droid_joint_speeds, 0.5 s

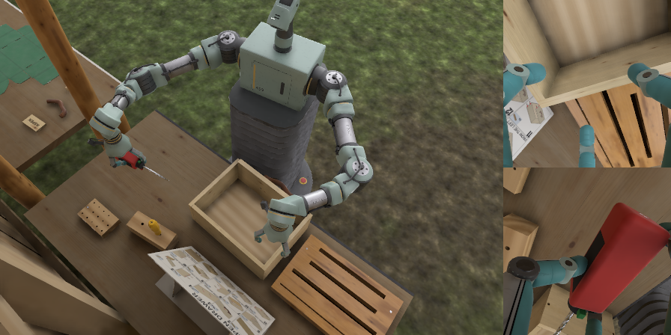R joints 79 40 -58 68 127 -140 -98, 595 -345 985, 1 1 -100, -100 8 0, 83, tips 0 -7 139, 64 42 147, -49 41 150. L joints 88 39 -82 76 127 -118 75, 588 285 959, 0 -1 -100, -100 4 -1, 90, tips 0 53 147, 46 -27 147, -46 -27 147. Torso joints 352. Base. Camera 1012 397 2141, -46 -23 -86, -48 88 2

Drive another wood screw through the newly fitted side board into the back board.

[0.02, 0.00, -0.03, 0.05, 0.03, -0.01, 0.06, 0.52, 0.000, 0.000, 0.000, 0.000, 0.000, 0.000, 0.000, 0.000, 0.000, -0.01, 0.04, 0.01, 0.02, 0.00, 0.01, -0.02, 0.36, 0.000, 0.000, 0.000, 0.000, 0.000, 0.000, 0.000, 0.000, 0.000, 0.000, 0.013, -0.064, -0.366]
